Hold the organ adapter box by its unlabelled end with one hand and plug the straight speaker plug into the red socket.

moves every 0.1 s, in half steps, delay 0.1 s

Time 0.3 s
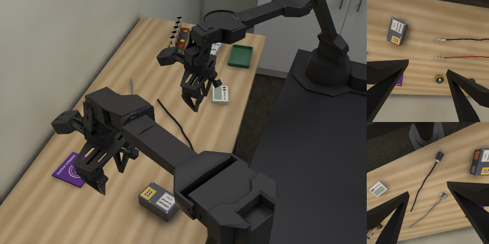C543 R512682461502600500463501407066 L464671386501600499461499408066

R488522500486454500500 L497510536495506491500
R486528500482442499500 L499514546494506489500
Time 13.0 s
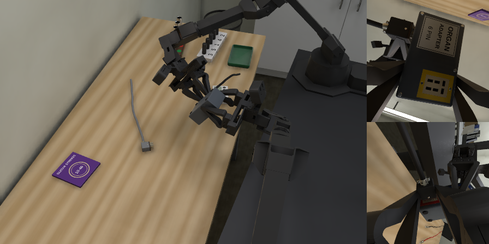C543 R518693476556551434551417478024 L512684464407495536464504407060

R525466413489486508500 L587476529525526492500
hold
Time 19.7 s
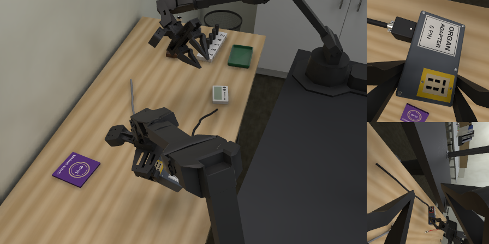C543 R515677502556550434546415474046 L484709421525596511477517404060

R503464508 L475550474474504458500
R503466507 L483560481472504470500
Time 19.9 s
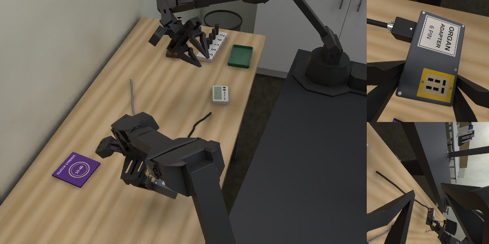C543 R515676503556550434546415474046 L482714418538593503478513403060

L488564486475504478500
L491558493484504488500
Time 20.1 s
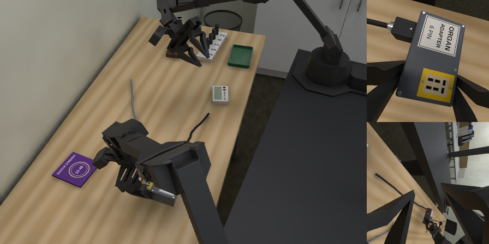C543 R515676503556550434546415474046 L482720416545589495477506403060

L490550499491502495500
L489538504
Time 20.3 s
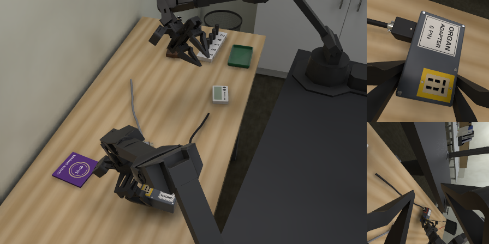C543 R515676503556550434546415474046 L482726415547588490477502403060

L489524508500502500500
L490512511
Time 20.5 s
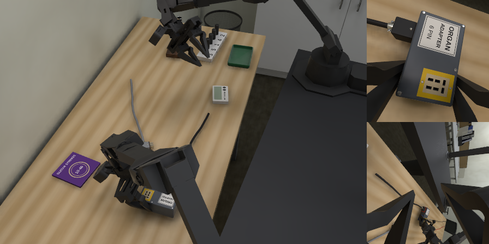C543 R515676503556550434546415474046 L482729415548587489476501403060

hold
hold
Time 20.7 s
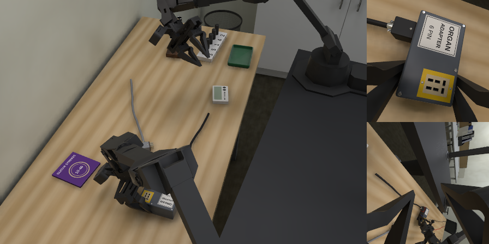C543 R515676503556550434546415474046 L481730415548587488475501403060

L490496511504498503510
hold
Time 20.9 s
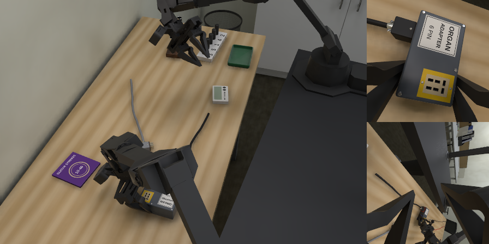C543 R515676503556550434546415474046 L481730415548587488475501403066

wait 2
L488480512506498503500
L482456516507498505500
L471432518
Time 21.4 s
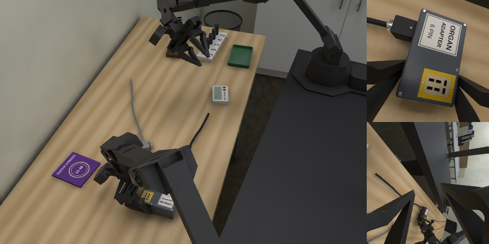C543 R515676503556550434546415474046 L481730415548587489475501403066

L459408518
L453396519509498507500
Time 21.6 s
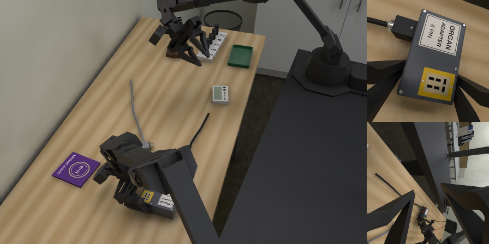C543 R515676503556550434546415474046 L480728415549587488476500403066

L455398516
L469410506
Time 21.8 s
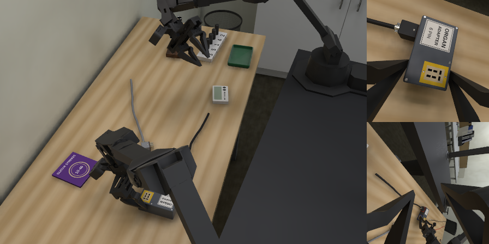C543 R515676503556550434546415474046 L478723416548587489476501403066

L484424496507500505500
L494430487506502503500
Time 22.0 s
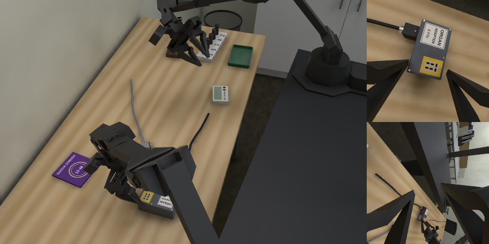C543 R515676503556550434546415474046 L476719415548587489476501403066

L500432476
L505430468
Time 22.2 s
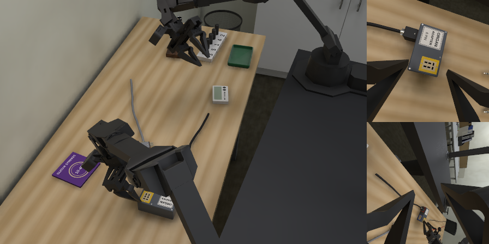C543 R515676503556550434546415474046 L476716414548587489476501403066

L510428461505500505500
L512434461507498507500
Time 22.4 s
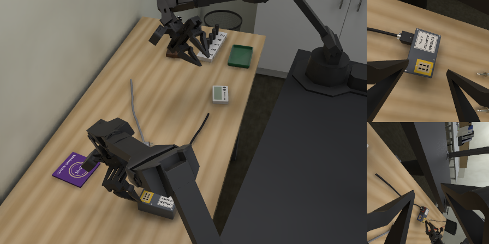C543 R515676503556550434546415474046 L477712411549587488475501403066

L511444469
L507454481
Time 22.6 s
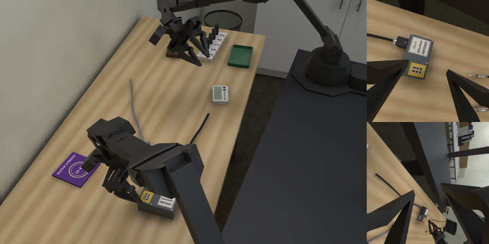C543 R516676503556550434546415474046 L478709407548587489476501403066

hold
hold
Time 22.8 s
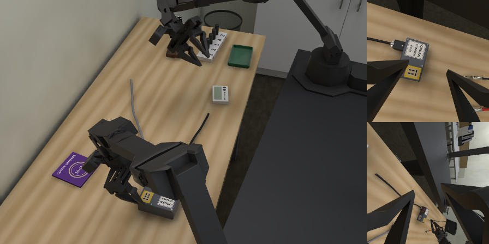C543 R516676503556550434546415474046 L479708406548587489476501403066

hold
hold
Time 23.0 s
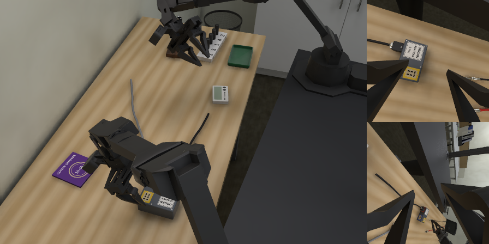C543 R516676503556550434546415474046 L480707405548587489476501403066

hold
hold
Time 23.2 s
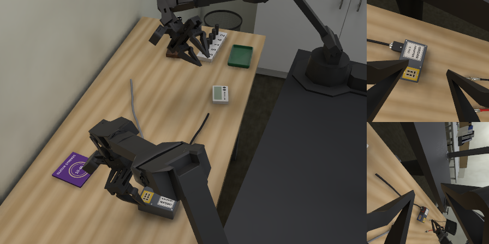C543 R516676503556550434546415474046 L480707405548587489476501403066

hold
hold
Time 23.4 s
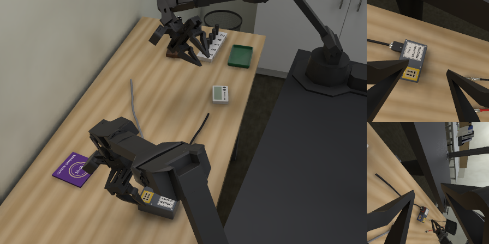C543 R516676503556550434546415474046 L480707405548587489476501403066

hold
hold
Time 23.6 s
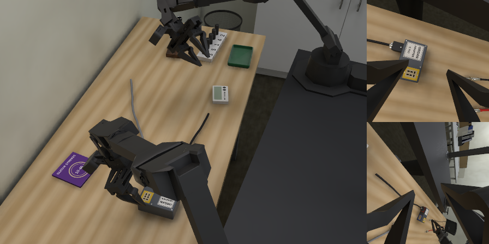C543 R516676503556550434546415474046 L480707405548587489476501403066

done
